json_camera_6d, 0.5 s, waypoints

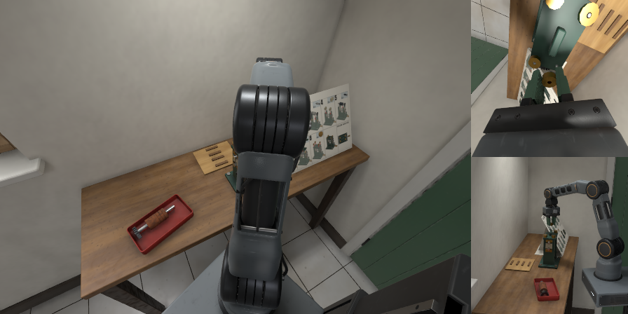R 92 -104 698, 1 71 71, -86 -36 36, 23. Base. Head -45 46. Camera 1443, 0 -70 -72
{"arm": {"position": [0.092, -0.104, 0.698], "rotation": [-0.509, 0.613, -0.605, -0.861, -0.355, 0.364], "gripper": 0.023}, "base": [0.000, 0.000, 0.000], "head": [-0.790, 0.801]}

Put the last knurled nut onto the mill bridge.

{"arm": {"position": [0.089, -0.103, 0.729], "rotation": [-0.300, 0.685, -0.664, -0.954, -0.214, 0.211], "gripper": 0.000}, "base": [0.000, 0.000, 0.000], "head": [-0.789, 0.801]}
